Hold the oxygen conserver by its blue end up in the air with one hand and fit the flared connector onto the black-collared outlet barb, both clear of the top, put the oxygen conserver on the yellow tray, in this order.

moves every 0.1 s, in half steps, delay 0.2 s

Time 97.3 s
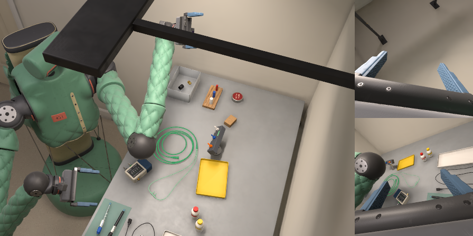C552 R431832425590540514501529404110e305907404 L526747553560445442497571429110e468830476

R499504504496498521500 L470466479518512466500e555546523
R497502505496498523500 L464462480523508468500e542522521
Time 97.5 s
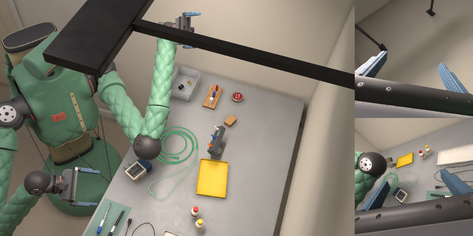C552 R431832425589544513500529404110e305904403 L524745551554442439501573431110e474835478

R497502505496500523500 L458458481525506469500e550518528
R497502505494500523500 L455458477528502473500e575534548
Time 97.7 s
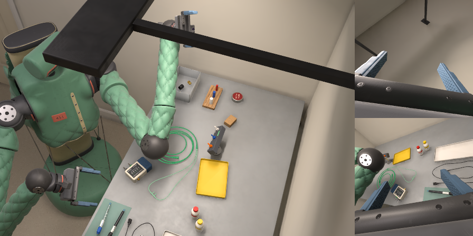C552 R431833426585551513499527404110e306900402 L522742548545441433507577436110e481838482

R499504504494500523500 L457464477531496478500e597546566
R501504504496498523500 L459474475534492488500e605546577
